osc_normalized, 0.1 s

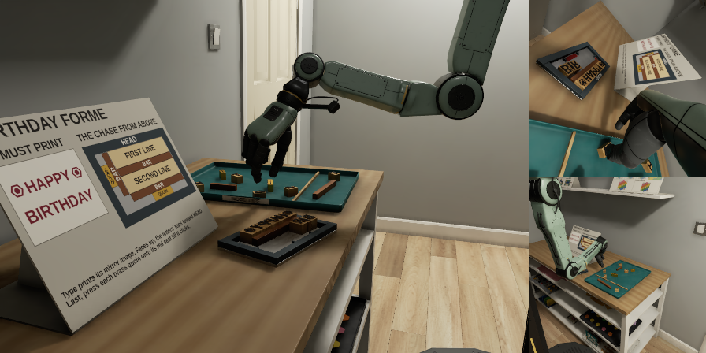R 512 259 79, 22 -10 -97, 20 98 -6, 19, tips 20 29 149, 20 83 150, 8 53 90, -13 48 80. Base. Camera -53 1205 349, 50 -83 -24, -86 -51 0

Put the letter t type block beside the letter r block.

[0.067, -0.061, -0.001, 0.006, 0.026, -0.181, 0.66, 0.000, 0.000, 0.000, 0.000, 0.000, 0.000, 0.000, 0.000, 0.000, 0.000, 0.000, 0.000, 0.000, 0.000, 0.000]
